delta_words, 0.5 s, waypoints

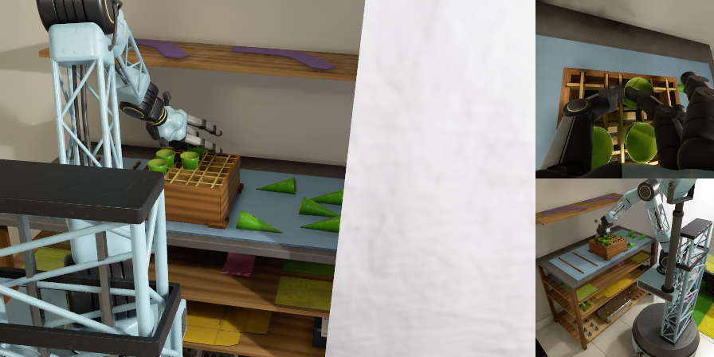R -216 618 1513, 34 70 63, 94 -27 -22, 0, tips 0 -11 175, 30 94 177, 0 7 178, -30 98 175. Base. Camera 781, 2 43 90, 100 -4 0

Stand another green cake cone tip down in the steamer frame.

R down 3 near 1 tipaway 0 open 1t500509496i500500500m500485493r500499500 B500500500
